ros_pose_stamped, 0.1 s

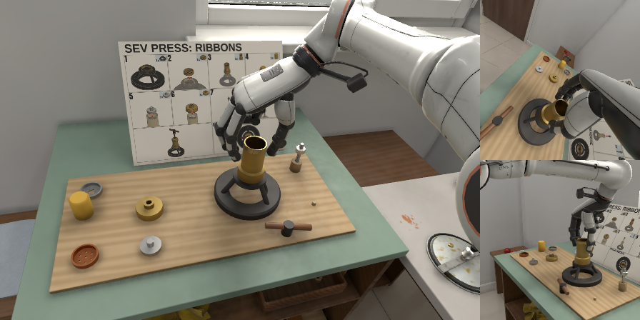R 763 -132 151, 0 0 -100, 31 95 0, 58, tips 21 26 177, 34 106 178, 9 106 178, -14 57 94, -30 56 84. Camera 343 163 559, 64 -40 -65, -46 -88 10
pose: {position: {x: 0.7626, y: -0.1324, z: 0.1509}, orientation: {x: -0.154, y: -0.988, z: -0.002, w: 0.002}}
gripper: {position: 0.0584}
thumb: {thumb_x: 0.0210, thumb_y: 0.0265, thumb_z: 0.1765}
index: {index_x: 0.0340, index_y: 0.1061, index_z: 0.1784}
middle: {middle_x: 0.0090, middle_y: 0.1062, middle_z: 0.1777}
ring: {ring_x: -0.0140, ring_y: 0.0570, ring_z: 0.0938}
little: {little_x: -0.0301, little_y: 0.0556, little_z: 0.0845}

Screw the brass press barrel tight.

pose: {position: {x: 0.7624, y: -0.1326, z: 0.1513}, orientation: {x: -0.155, y: -0.988, z: -0.002, w: 0.002}}
gripper: {position: 0.0488}
thumb: {thumb_x: 0.0210, thumb_y: 0.0315, thumb_z: 0.1765}
index: {index_x: 0.0340, index_y: 0.1001, index_z: 0.1784}
middle: {middle_x: 0.0090, middle_y: 0.1012, middle_z: 0.1777}
ring: {ring_x: -0.0141, ring_y: 0.0569, ring_z: 0.0938}
little: {little_x: -0.0297, little_y: 0.0557, little_z: 0.0845}
